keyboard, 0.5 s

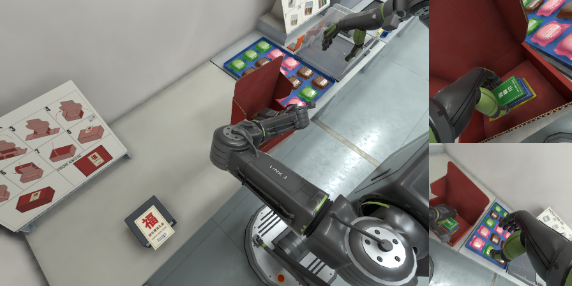R 386 464 585, 0 100 0, -73 0 68, 60, tips 15 9 124, 21 84 125, 4 85 125, -12 85 122, -28 87 109. L 212 764 497, 0 100 0, 59 0 -80, 50, tips 15 -13 125, 21 -78 125, 4 -78 125, -13 -78 122, -28 -90 109. Base. Camera 1597, 0 87 48, 100 0 0

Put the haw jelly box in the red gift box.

R> a1 f21 w3 i1 q5 j3 L> f4 x15
